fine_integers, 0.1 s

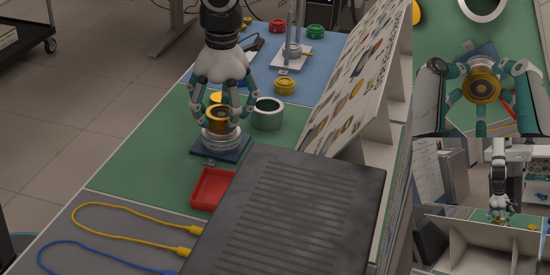R 621 98 80, 0 0 -100, 11 -99 0, 67, tips 0 -42 146, 39 -13 147, 24 33 146, -25 34 146, -40 -13 147. Base. Camera 902 -790 664, -27 78 -57, 95 33 -1
62114,9849,8022,31353,1665,44,6745,0,-4206,14632,3946,-1320,14668,2421,3349,14641,-2493,3354,14630,-4030,-1320,14682,0,0,0

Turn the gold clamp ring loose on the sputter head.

62113,9916,8016,31362,1254,28,5959,0,-3806,14632,3446,-1120,14668,2121,2949,14641,-2193,3054,14630,-3530,-1120,14683,4,1,-1
